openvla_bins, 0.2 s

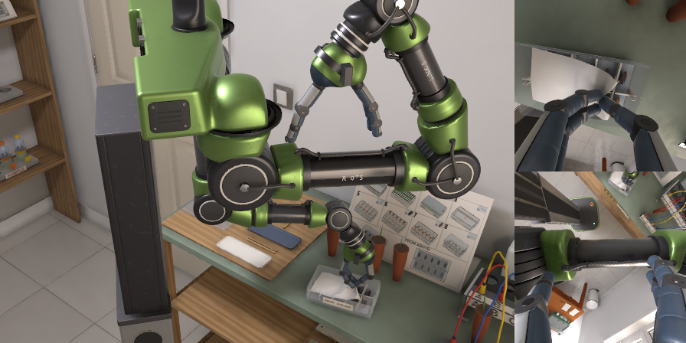R 130 -70 1012, 0 84 54, 98 -11 18, 126, tips 0 -75 146, 12 74 147, -12 74 147. L 287 322 1737, 0 85 53, 94 18 -28, 0, tips 0 6 144, 12 -6 145, -12 -5 145. Base. Camera 2128, 0 -84 -54

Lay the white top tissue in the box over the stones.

128 128 128 128 128 128 255 128 128 128 128 128 128 128 128 128 132 137 132 128 128 128 0 128 128 128 128 128 128 128 128 128 128 128 128
